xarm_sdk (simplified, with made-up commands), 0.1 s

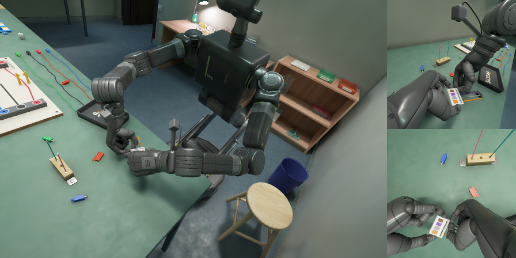R 591 46 54, -52 57 -63, 62 -26 -74, 0, tips 17 40 106, 19 52 109, 6 44 67, -10 42 60, -21 41 54. L 598 77 72, -36 -64 -68, -90 43 7, 26, tips 16 -18 124, 15 -72 125, 7 -45 62, -10 -43 56, -22 -42 50. Base. Camera 859 400 597, -65 -37 -66, -66 71 24
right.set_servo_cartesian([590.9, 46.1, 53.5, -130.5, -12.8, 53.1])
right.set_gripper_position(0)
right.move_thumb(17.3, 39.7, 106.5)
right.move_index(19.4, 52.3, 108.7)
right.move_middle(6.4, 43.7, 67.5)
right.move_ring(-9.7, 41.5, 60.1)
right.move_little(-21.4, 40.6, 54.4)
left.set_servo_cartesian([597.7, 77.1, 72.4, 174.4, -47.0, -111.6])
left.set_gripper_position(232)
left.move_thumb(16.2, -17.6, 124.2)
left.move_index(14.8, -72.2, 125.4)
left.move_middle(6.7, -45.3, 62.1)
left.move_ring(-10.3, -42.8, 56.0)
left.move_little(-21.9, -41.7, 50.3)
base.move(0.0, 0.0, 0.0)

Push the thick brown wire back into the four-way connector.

right.set_servo_cartesian([591.0, 46.6, 53.1, -130.5, -12.9, 53.2])
right.set_gripper_position(1)
right.move_thumb(17.3, 37.2, 106.4)
right.move_index(19.0, 53.1, 108.3)
right.move_middle(6.4, 43.9, 66.8)
right.move_ring(-9.8, 41.8, 59.3)
right.move_little(-21.0, 40.6, 54.5)
left.set_servo_cartesian([597.6, 76.7, 72.0, 174.3, -47.1, -111.9])
left.set_gripper_position(95)
left.move_thumb(17.2, -45.6, 116.7)
left.move_index(18.6, -46.8, 117.9)
left.move_middle(6.7, -45.4, 62.2)
left.move_ring(-10.5, -42.9, 55.5)
left.move_little(-21.9, -42.4, 50.5)
